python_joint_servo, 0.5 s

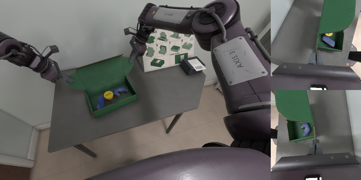R joints 105 18 -135 46 -44 59 -133, 675 -163 192, -2 45 -89, 100 3 0, 2. L joints 109 39 -121 78 -49 32 -115, 618 172 193, 12 -43 -89, -96 -28 1, 2. Torso joints 746. Base. Head -17 53. Camera 129 -21 649, 57 -18 -80, -30 -96 0
right.servo_j([1.826, 0.308, -2.357, 0.809, -0.763, 1.028, -2.316])
right.gripper.move(0.002)
left.servo_j([1.897, 0.672, -2.114, 1.359, -0.852, 0.560, -2.009])
left.gripper.move(0.002)
torso.move(0.746)
base.move(0.000, 0.000, 0.000)
head.move(-0.301, 0.920)

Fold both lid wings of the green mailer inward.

right.servo_j([1.797, 0.686, -1.928, 1.489, -0.897, 0.131, -1.420])
right.gripper.move(0.000)
left.servo_j([1.865, 0.735, -1.962, 1.769, -0.962, -0.110, -0.936])
left.gripper.move(0.000)
torso.move(0.747)
